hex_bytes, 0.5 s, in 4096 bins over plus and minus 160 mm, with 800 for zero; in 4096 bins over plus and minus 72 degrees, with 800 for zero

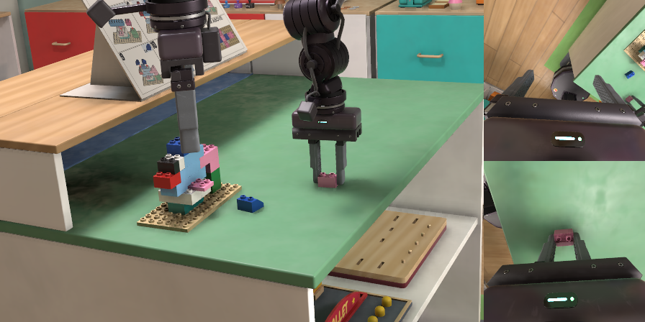R 113 503 1322, 0 100 0, -94 0 35, 31. L -84 272 916, 0 100 0, -8 0 100, 110. Base. Camera 519, -3 33 94, 100 8 0

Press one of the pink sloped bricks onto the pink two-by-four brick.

82D8746A07F67F4717FDF800800800800800800000800800800
